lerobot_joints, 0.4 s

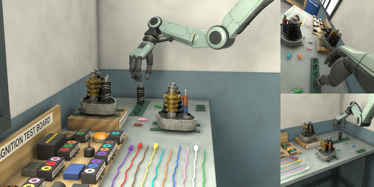R joints 31 35 68 38 -99 -79, 650 -196 153, 0 1 -100, 56 83 1, 42, tips 20 25 149, 31 87 150, 8 87 150, -13 49 80. Torso joints 788. Base. Camera 430 1606 457, 12 -97 -21, -99 -13 0
{"j1.pos": 31.1, "j2.pos": 34.8, "j3.pos": 68.4, "j4.pos": 38.1, "j5.pos": -98.9, "j6.pos": -79.3, "grip.pos": 37, "thumb_x.pos": 19.6, "thumb_y.pos": 25.4, "thumb_z.pos": 148.6, "index_x.pos": 30.9, "index_y.pos": 86.7, "index_z.pos": 150.0, "middle_x.pos": 8.2, "middle_y.pos": 86.7, "middle_z.pos": 149.9, "ring_x.pos": -13.4, "ring_y.pos": 48.5, "ring_z.pos": 80.0, "t1.pos": 788.2, "forward.pos": 0.0, "left.pos": 0.0, "turn_left.pos": 0.0}

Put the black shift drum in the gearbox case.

{"j1.pos": 32.0, "j2.pos": 41.1, "j3.pos": 56.2, "j4.pos": 37.5, "j5.pos": -97.6, "j6.pos": -88.1, "grip.pos": 36, "thumb_x.pos": 19.2, "thumb_y.pos": 24.9, "thumb_z.pos": 148.5, "index_x.pos": 31.0, "index_y.pos": 86.6, "index_z.pos": 150.1, "middle_x.pos": 8.3, "middle_y.pos": 87.0, "middle_z.pos": 149.3, "ring_x.pos": -13.4, "ring_y.pos": 48.5, "ring_z.pos": 80.1, "t1.pos": 788.2, "forward.pos": 0.0, "left.pos": 0.0, "turn_left.pos": 0.0}
